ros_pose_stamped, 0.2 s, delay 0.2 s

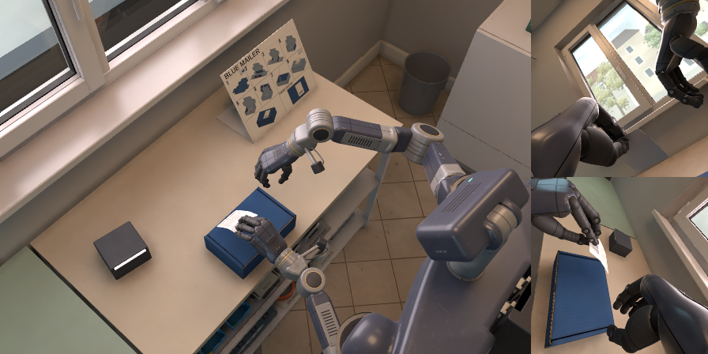R 565 -100 198, 3 0 -100, 60 80 2, 25, tips 15 27 124, 21 66 126, 4 67 125, -13 67 122, -28 70 110. L 533 54 209, 90 -2 -44, -44 0 -90, 0, tips 15 -39 124, 21 -50 125, 5 -51 125, -12 -47 122, -28 -49 109. Base. Camera 41 560 1458, 36 -43 -83, -76 -65 1
right_pose: {position: {x: 0.5650, y: -0.0995, z: 0.1983}, orientation: {x: 0.319, y: 0.948, z: 0.006, w: 0.013}}
right_gripper: {position: 0.0247}
right_thumb: {thumb_x: 0.0151, thumb_y: 0.0270, thumb_z: 0.1241}
right_index: {index_x: 0.0208, index_y: 0.0664, index_z: 0.1256}
right_middle: {middle_x: 0.0044, middle_y: 0.0669, middle_z: 0.1251}
right_ring: {ring_x: -0.0126, ring_y: 0.0671, ring_z: 0.1216}
right_little: {little_x: -0.0277, little_y: 0.0695, little_z: 0.1095}
left_pose: {position: {x: 0.5331, y: 0.0541, z: 0.2086}, orientation: {x: -0.595, y: 0.604, z: -0.380, w: 0.370}}
left_gripper: {position: 0.0000}
left_thumb: {thumb_x: 0.0149, thumb_y: -0.0394, thumb_z: 0.1239}
left_index: {index_x: 0.0209, index_y: -0.0497, index_z: 0.1254}
left_middle: {middle_x: 0.0046, middle_y: -0.0509, middle_z: 0.1254}
left_ring: {ring_x: -0.0123, ring_y: -0.0467, ring_z: 0.1220}
left_little: {little_x: -0.0278, little_y: -0.0488, little_z: 0.1092}
base: {forward: 0.0000, left: 0.0000, turn_left: 0.000}

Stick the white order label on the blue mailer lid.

right_pose: {position: {x: 0.5799, y: -0.0634, z: 0.1723}, orientation: {x: 0.272, y: 0.962, z: -0.023, w: -0.003}}
right_gripper: {position: 0.0245}
right_thumb: {thumb_x: 0.0152, thumb_y: 0.0275, thumb_z: 0.1240}
right_index: {index_x: 0.0208, index_y: 0.0666, index_z: 0.1260}
right_ring: {ring_x: -0.0126, ring_y: 0.0673, ring_z: 0.1216}
right_little: {little_x: -0.0278, little_y: 0.0693, little_z: 0.1095}
left_pose: {position: {x: 0.5462, y: -0.0174, z: 0.1721}, orientation: {x: -0.590, y: 0.607, z: -0.381, w: 0.372}}
left_thumb: {thumb_x: 0.0167, thumb_y: -0.0527, thumb_z: 0.1191}
left_index: {index_x: 0.0205, index_y: -0.0459, index_z: 0.1240}
left_middle: {middle_x: 0.0047, middle_y: -0.0456, middle_z: 0.1228}
left_ring: {ring_x: -0.0123, ring_y: -0.0474, ring_z: 0.1219}
left_little: {little_x: -0.0277, little_y: -0.0496, little_z: 0.1091}
